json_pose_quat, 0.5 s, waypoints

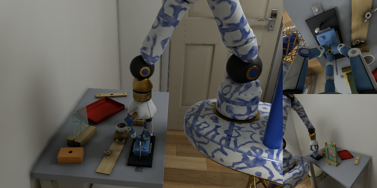R 333 211 64, 0 0 -100, 85 -53 0, 8, tips 0 -12 146, 11 6 145, -10 6 146. Base. Camera 29 888 608, 37 -81 -46, -91 -41 0
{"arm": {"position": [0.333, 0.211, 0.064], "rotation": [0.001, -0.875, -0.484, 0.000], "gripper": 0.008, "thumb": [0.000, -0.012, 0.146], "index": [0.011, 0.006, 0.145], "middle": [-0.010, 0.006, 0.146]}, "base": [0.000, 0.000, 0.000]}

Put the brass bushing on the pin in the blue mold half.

{"arm": {"position": [0.333, 0.211, 0.055], "rotation": [0.001, -0.877, -0.480, 0.000], "gripper": 0.000, "thumb": [0.000, -0.005, 0.142], "index": [0.002, 0.002, 0.141], "middle": [-0.001, 0.001, 0.141]}}
